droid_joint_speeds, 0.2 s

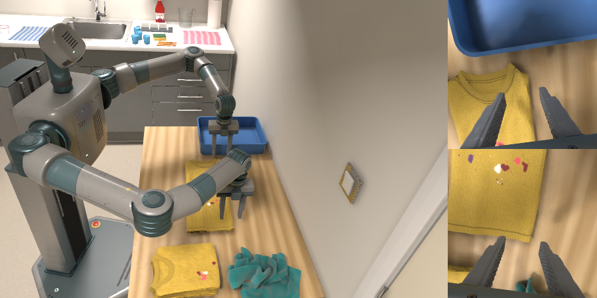R joints 88 21 -91 82 -92 89 -45, 677 -84 863, 0 0 -100, 96 28 0, 56. L joints 99 49 -106 108 -88 79 -15, 580 281 863, 0 0 -100, 96 28 0, 56. Torso joints 631. Base. Camera 704 -914 1798, -7 79 -61, 98 16 8

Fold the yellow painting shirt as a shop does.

[0.04, 0.21, -0.05, 0.60, -0.04, -0.16, 0.96, 0.56, 0.01, -0.09, -0.01, -0.15, 0.21, -0.03, -0.71, 0.57, -0.001, 0.000, 0.000, 0.00]
